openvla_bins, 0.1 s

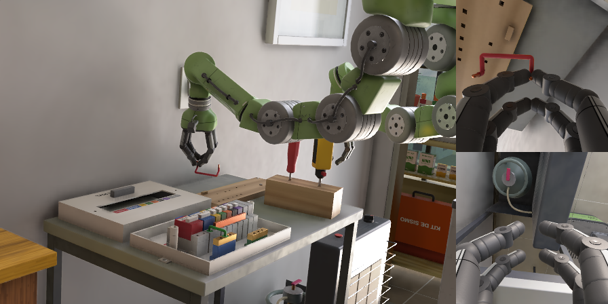R 330 21 1909, -8 98 21, 90 16 -42, 14, tips 19 -15 146, 18 15 147, -18 15 147, -18 -16 147. L -80 18 1674, -4 91 42, -97 -13 19, 0, tips 18 6 146, 18 -9 147, -18 -6 146, -18 5 145. Base. Camera 1313, 8 -98 -21

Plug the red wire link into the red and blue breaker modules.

128 128 128 128 128 128 29 128 128 128 128 128 128 128 128 128 128 128 128 130 128 128 134 120 125 0 128 128 128 128 128 128 128 128 128 128 128 128 128 128 128
